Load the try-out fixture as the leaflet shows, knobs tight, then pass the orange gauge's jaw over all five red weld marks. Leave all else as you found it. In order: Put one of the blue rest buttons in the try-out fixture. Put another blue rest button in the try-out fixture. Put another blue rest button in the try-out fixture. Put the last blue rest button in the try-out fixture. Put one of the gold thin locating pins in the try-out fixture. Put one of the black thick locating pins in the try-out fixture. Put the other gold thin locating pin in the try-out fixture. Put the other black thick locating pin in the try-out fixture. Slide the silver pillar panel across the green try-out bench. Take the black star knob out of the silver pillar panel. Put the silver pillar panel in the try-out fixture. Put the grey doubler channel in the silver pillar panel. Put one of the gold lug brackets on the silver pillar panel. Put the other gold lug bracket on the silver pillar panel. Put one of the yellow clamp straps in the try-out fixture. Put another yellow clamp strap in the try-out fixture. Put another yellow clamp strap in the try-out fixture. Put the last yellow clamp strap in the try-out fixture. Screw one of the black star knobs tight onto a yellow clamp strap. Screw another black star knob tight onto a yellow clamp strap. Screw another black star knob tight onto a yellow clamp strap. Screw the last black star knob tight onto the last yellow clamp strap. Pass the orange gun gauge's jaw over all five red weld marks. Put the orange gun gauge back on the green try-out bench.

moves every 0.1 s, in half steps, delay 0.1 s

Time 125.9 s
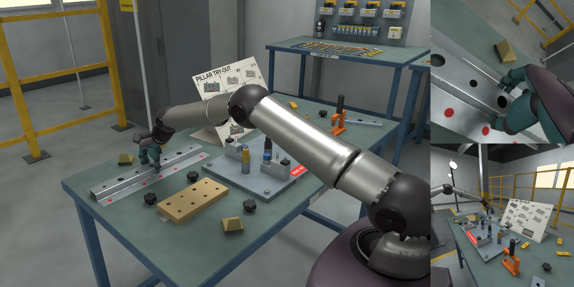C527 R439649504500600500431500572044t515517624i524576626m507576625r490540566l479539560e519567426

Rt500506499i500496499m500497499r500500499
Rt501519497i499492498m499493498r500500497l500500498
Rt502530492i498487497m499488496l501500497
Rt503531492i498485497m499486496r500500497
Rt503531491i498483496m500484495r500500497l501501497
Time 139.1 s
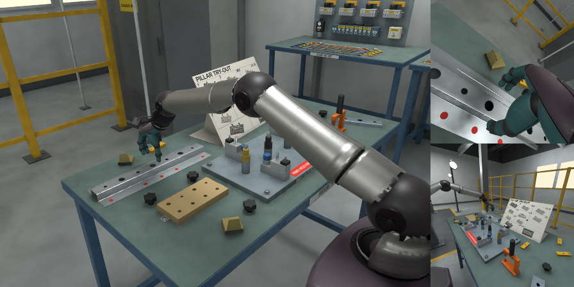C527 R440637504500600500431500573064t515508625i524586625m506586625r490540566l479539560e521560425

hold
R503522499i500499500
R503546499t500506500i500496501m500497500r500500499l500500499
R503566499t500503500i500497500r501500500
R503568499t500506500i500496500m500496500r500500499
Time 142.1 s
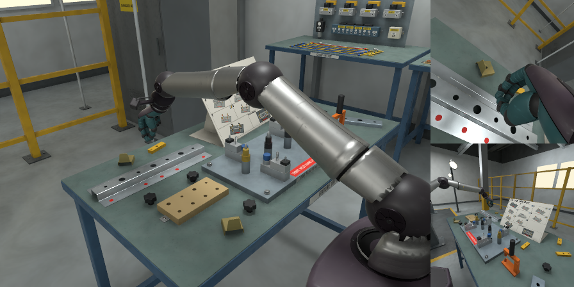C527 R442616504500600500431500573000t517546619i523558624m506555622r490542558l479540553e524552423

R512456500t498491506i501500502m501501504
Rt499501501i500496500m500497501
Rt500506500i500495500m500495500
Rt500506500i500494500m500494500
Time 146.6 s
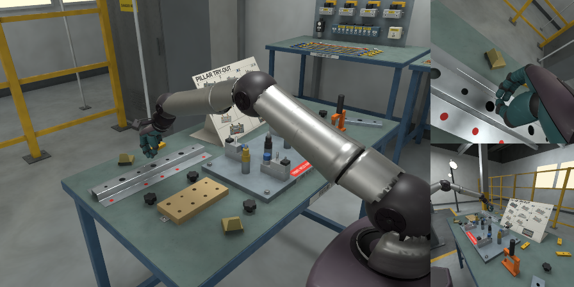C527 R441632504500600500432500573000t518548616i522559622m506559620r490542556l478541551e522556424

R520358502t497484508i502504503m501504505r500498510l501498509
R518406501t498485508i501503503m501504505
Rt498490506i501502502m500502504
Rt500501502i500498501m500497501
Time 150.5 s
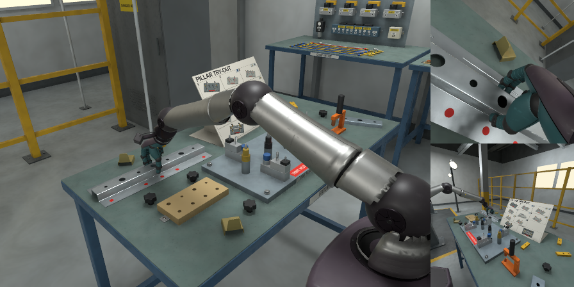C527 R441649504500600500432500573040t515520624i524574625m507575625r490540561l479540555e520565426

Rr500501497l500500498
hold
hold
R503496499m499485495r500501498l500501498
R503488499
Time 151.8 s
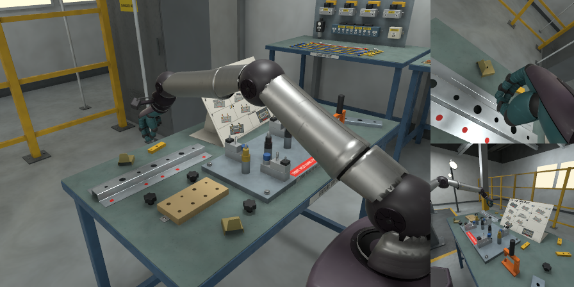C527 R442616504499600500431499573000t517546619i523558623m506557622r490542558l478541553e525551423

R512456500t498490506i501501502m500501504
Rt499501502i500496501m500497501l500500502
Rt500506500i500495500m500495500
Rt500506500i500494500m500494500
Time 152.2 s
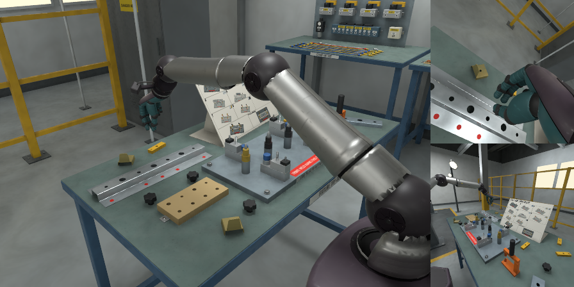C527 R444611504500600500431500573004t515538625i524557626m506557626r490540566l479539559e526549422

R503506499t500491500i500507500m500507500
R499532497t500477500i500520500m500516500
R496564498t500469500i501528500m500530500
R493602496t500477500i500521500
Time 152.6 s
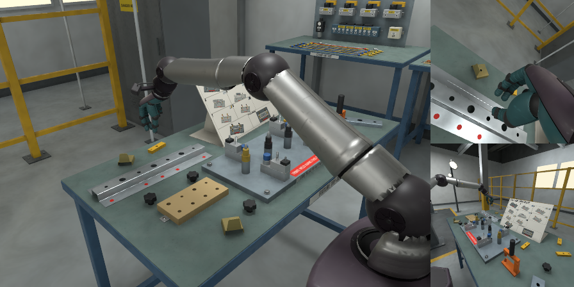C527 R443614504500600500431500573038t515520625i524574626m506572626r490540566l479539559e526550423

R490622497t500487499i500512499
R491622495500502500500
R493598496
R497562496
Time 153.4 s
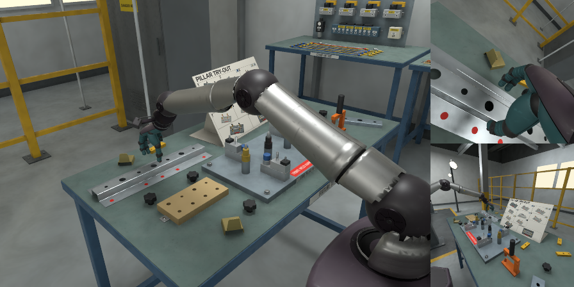C527 R441637503500600500432500573064t515507624i524586625m506586626r490540566l479539559e522558425

hold
R502522501t500503500i500499500m500499499
R502546501t500508500i499496500m500497499r500500499l500500499
R502566501t500503500i500497500m500497500r500500501l501500500
R500568500t500506500i500496500m500497500r500501500
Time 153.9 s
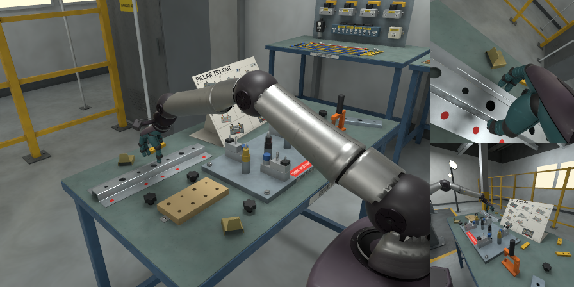C527 R441641504500600500432500573057t515512624i524584625m506584625r490540565l478539559e521561425

R503552499i500495500m500496500r500500501l500500501
R501532498t500504500i500495500m500495500
Rt500503500i500495500m500495500
Rt500503500i500495500m500495500
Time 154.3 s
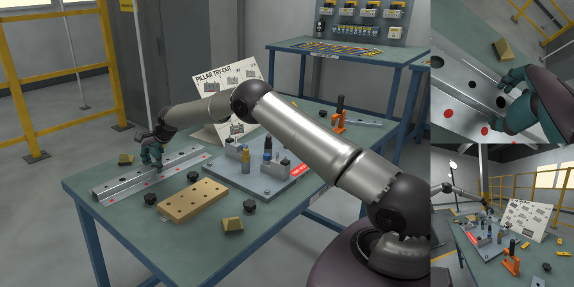C527 R441649504500600500432500573047t515516624i524578625m506579625r490540566l478539560e520565426

Rt500504500i500495500m500495500
Rt500499500i500499500m500495500
Rt501507499i500497499m500497499r500500499l501500499
Rt502520496i499491498m500492497r500500497l501500497
Rt503531492i498486497m499487496
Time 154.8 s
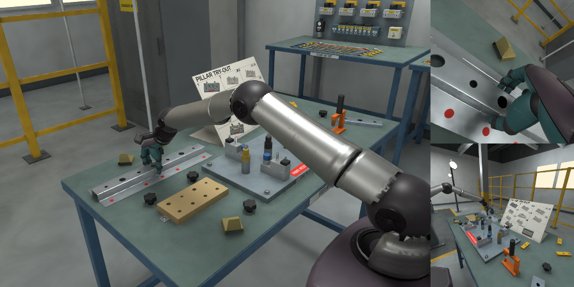C527 R441649504500600500432500573041t515518624i524575625m506575625r490540565l479539559e520565426

Rt503531492i498485498m499486496r500500497l501500497
Rt503531491i499484497m499485496r500500497l501501497
hold
Rt503531491r500500497l500500498
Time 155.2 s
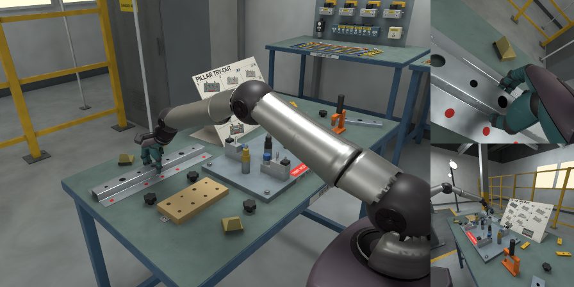C527 R441649504500600500432500573040t515519624i524574625m506574625r490540561l479540555e520565426

Rm500485495r500501497l500500498
R503498499
R503496499
R503488499r500501498l500501498
R503464499
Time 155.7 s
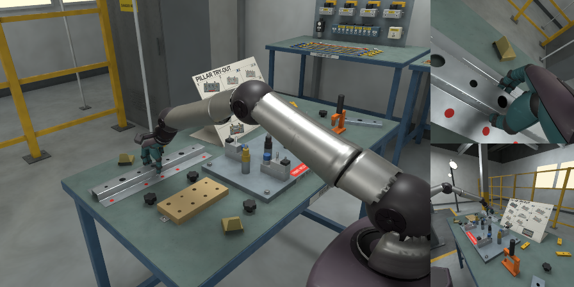C527 R441649504500600500432500573040t515519624i524574625m506574625r490541558l479540553e520565426

R503432499
R504382500r500501499l500501499
R507344499
R514338499t501515494i499490498m500490498r499501499
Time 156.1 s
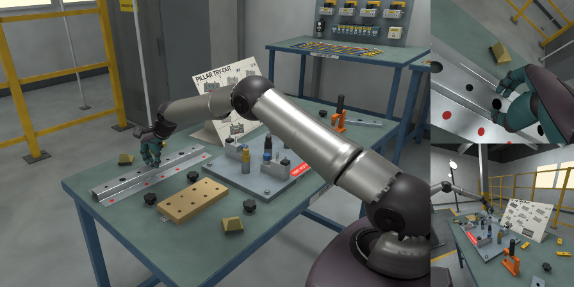C527 R441638504499600500432499573002t517544618i523561622m506561621r490542556l478541551e522558424

R517334502t500507498i499492498m500493499r499501499
R520358502t498484508i501504503m500504505r500498510l501498509
R515406501t498485508i501504503m500504505
R512456500t498489506i501502502m500502503
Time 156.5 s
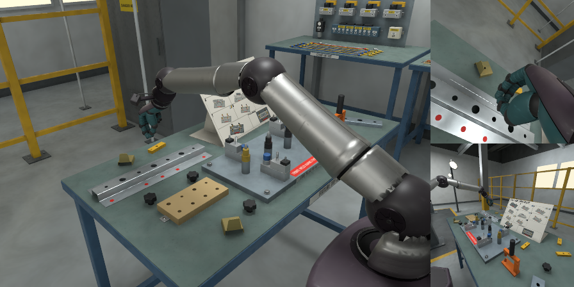C527 R443614504499600500432499573002t516542621i523560624m506559623r490540561l479540556e526550422

Rt499500502i500497501m500497501l500500502
Rt500504500i500496500m500496500
Rt500505500i500495500m500496500
Rt500501500i500498500m500501500
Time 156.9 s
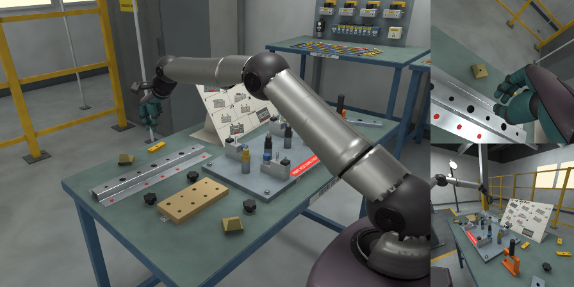C527 R444611504500600500432500573004t515539624i523558625m506557625r490540566l479539560e526549422

R501518498t500483500i500514500m500516500
R498544499t500472500i500523500m500523500
R495584497t500471500i500526500m500525500
R490614497i500517500m500516500
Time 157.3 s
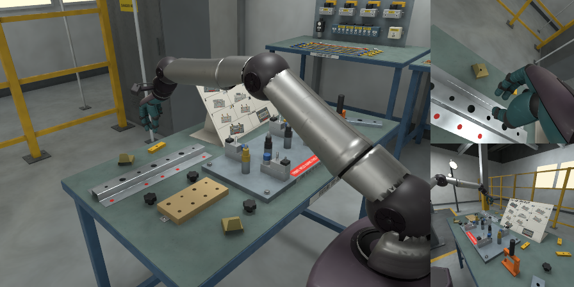C527 R443614504500600500432500573039t515520625i524574626m506574625r490540566l479539560e525551423

R490624497
R490614497
R495580497
R497544496
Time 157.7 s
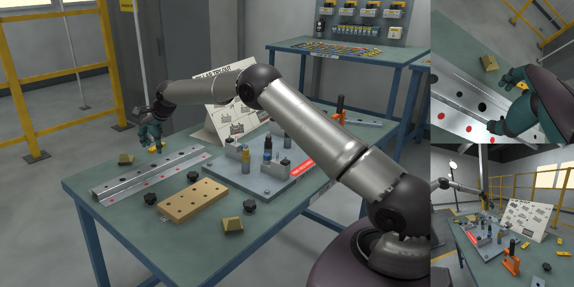C527 R442633504500600500432500573064t515507624i524586626m506586625r490540566l479539560e522558424

R501516498
hold
hold
hold
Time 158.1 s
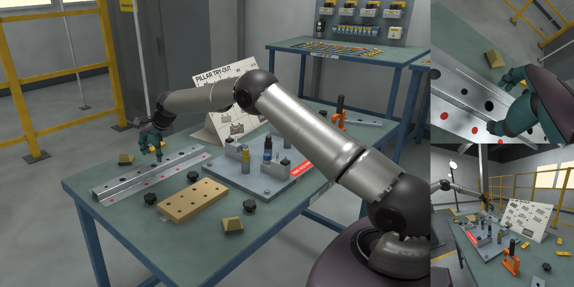C527 R441637504500600500432500573064t515507624i524586626m506586625r490540566l479539560e522559425

R503522499500498500500t500503500i500499500m500498500
R503546499t500504500
R503566499t501511500i500496500m500495500r500500498l500500498
R502568501t500505500m500495500r500500501l500499500
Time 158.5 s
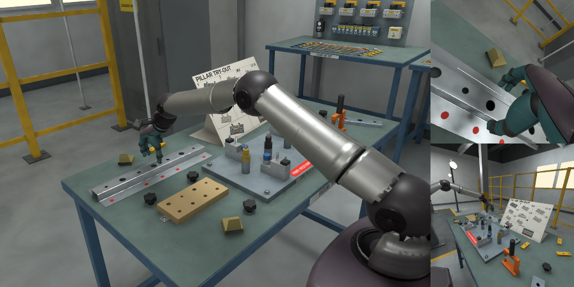C527 R441641504500600500431500573060t515510624i524585626m506584625r490540566l479539560e521561426

R503552499t500504500i500496500m500495500r500500501
R503532499t500503500i500495500m500495500r500500501l500500501
Ri500495500m500495500
Rt500503500i500495500m500495500
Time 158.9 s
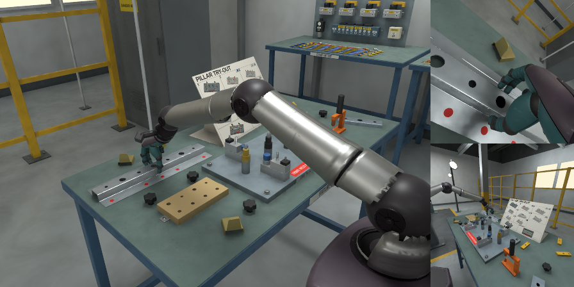C527 R441649504500600500431500573047t515517624i524579626m506577625r490540566l478539560e520565427

Rt500504500i500494500m501500500
Rt500499500i500494500m500501500
Rt500506499i500496499m500496499r500500499
Rt501519496i499491498m500490497r500500497l501500498
Rt502530492i498485497m500485496
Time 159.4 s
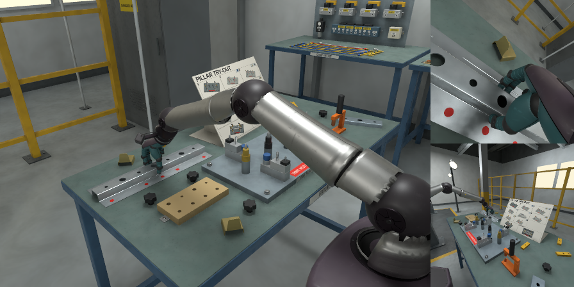C527 R441649504500600500431500573042t515519624i524575625m506575625r490540565l479539559e520565427

Rt503531491i498484496m499485495r500500497l501501497
Rt503531491i498483496m499484495r500500497
Rr500500497l501500498
Rr500500497l500500498
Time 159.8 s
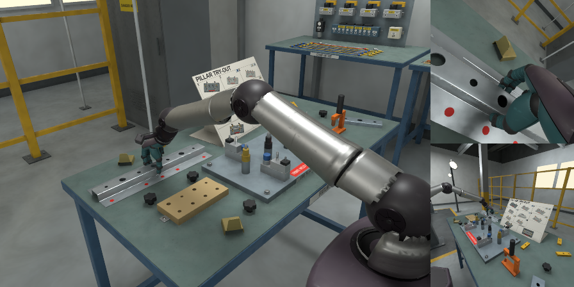C527 R441649504500600500431500573040t515520624i523575625m506575625r490540561l479540556e520565427

Rr500500497l500500498
hold
R503494499r500501497l500501498
R503488499
R503464499
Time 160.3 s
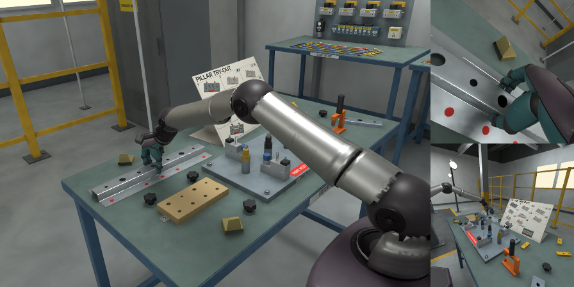C527 R441649504500600500431500572040t515520624i523575625m506575625r490541558l479540553e520565427

R503432499r499501499l500501498
R503382499
R506344501
R512336500t501515494i500490498m500490498r500502499
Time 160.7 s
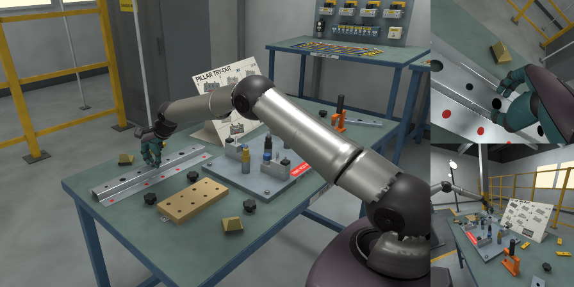C527 R441638504499600500431499573001t518545618i522561622m506561621r490542557l478542551e522558425

R517334502t500506499i500493499m500493500
R520358502t497484508i502504503m501504505r500498510l501497509
R518408501t497485508i501503503m501504505
R512456500t498490505i501502502m500501503
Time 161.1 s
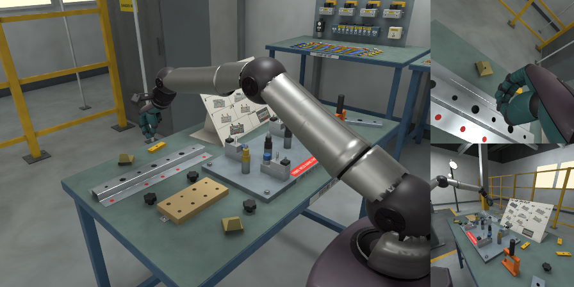C527 R443614504500600500431500573002t516542621i523560624m506559623r490541561l479539556e526549422

Rt500501502i500497501m500497501r500500502
Rt500504500i500496500m500495500
Rt500505500i500495500m500495500
R503500499t500499500i500501500m500503500
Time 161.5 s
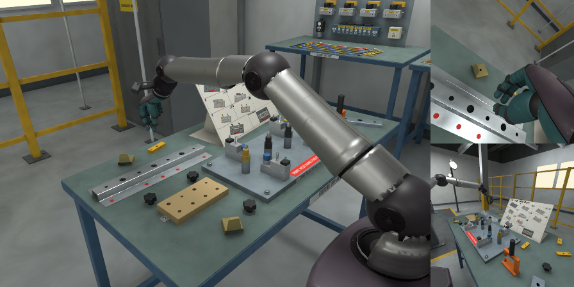C527 R444611504500600500431500573003t515539624i524558625m506556625r490540566l479539560e526549422

R501520498t500482500i500514500m500516500
R496548498t500472500i500525500m500526500
R493588496t500472500
R489616496500502500500i500516500m500516500
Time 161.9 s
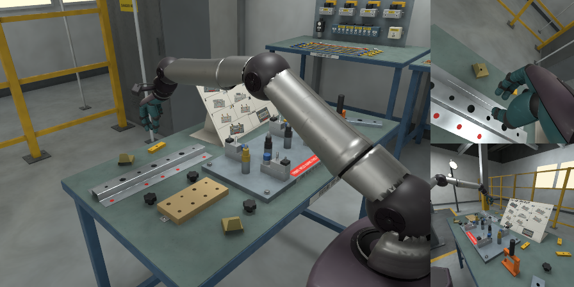C527 R444615504500600500431500573041t515519625i524575626m506575625r490540566l479539560e525551423

R489624494
R491610495
R496576498
R498540499
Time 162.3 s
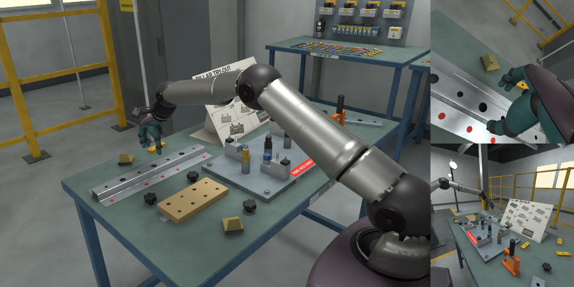C527 R442633503500600500432500573064t515507625i524586626m507586625r490540566l479539560e522558424

hold
R503504499
hold
hold
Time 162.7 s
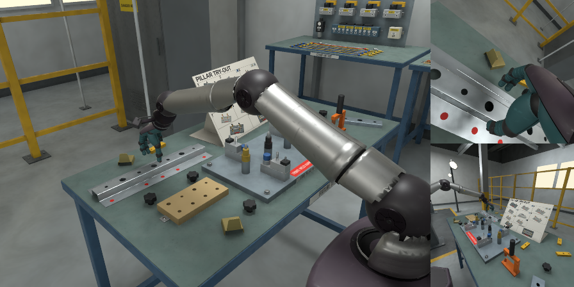C527 R441637503500600500432500573064t515507625i524586626m507586625r490540566l479539560e522559425

hold
hold
R501522498t500502500i500501500m500499500
R502546496t500508500i500498500m500496500r500500499l500501499
R502566496t500503500i500497500m500497500r501500500l500501500
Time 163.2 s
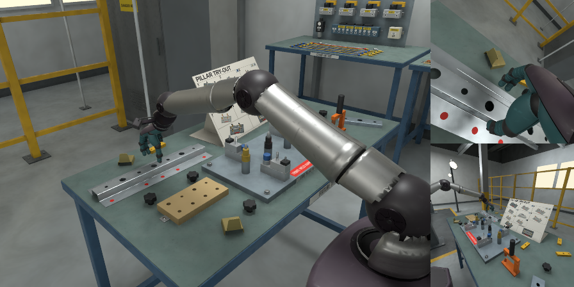C527 R441639503500600500432500573061t515510625i524586626m507585625r490540566l479539560e521560425

R503566499t500505500m500497500r500500499
R503552499t501515498i499492499m500492498r500501498l500500498
R503530499t500504500i500496500m500495500r500500501l500499500
R503514499t500503500i500495500m500495500
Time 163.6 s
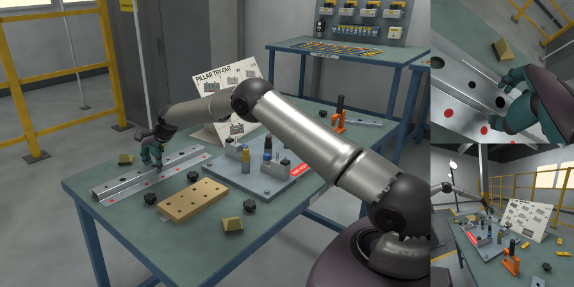C527 R441649503500600500432500573044t515519624i523579625m506577624r490540565l478539558e520564426

Rt500497500i501495500m500496501
Ri500495500m500499500
Ri500495500m500501500
Rt500511499i499495499m500495499r500500499l501501499
Rt501523496i499490498m499489497r500500497l501501498
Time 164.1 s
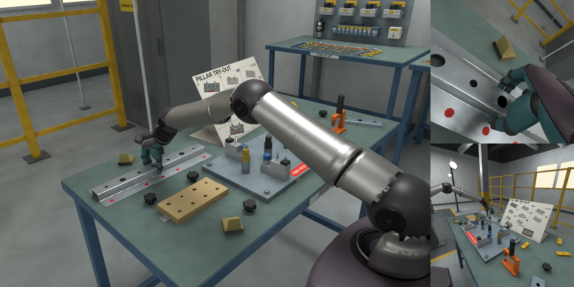C527 R441649503500600500432500573043t515518624i524575626m507576625r490540566l479539559e520564426

Rt502531491i498485496m499485495l501500497
Rt503529492i499484497r500500497l500500497
Rt503530491i499483496m500484495r500500497
Rr500500497l501500498
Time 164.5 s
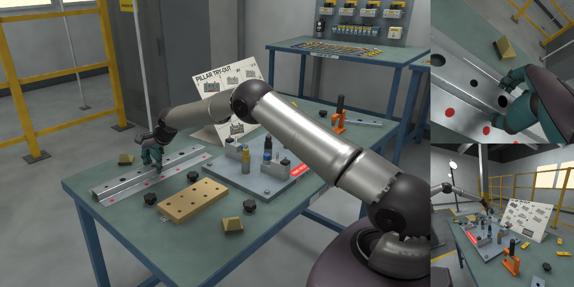C527 R441649503500600500432500573040t515520624i524575625m506575625r490540563l479539556e520564426

Rr500500497l501501498
hold
Rr500500497l500500498
R503496499
R503488499r499501498l500501498
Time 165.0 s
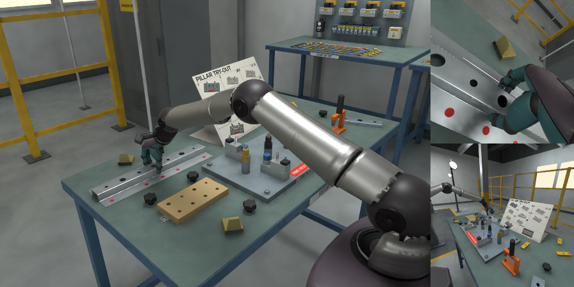C527 R441649503500600500432500573040t515520624i524575625m507575625r491540559l479540553e520564426

R503464499
R503432499
R504382500r500501499l500501499
R506342501
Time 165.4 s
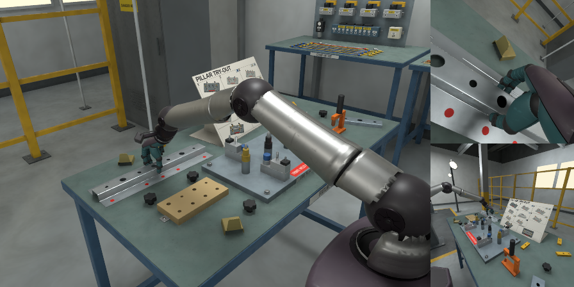C527 R441645503500600500432500573029t516526623i524570624m507570624r490541557l479541552e521560425

R514336499t501516494i499491498m499490498r500501499l500501499
R517334502t500507499i499494500m500493500r500502499
R520360502t497484509i501505504m500504506r500499510l500497509
R516408500t498485508i501503503m501504505
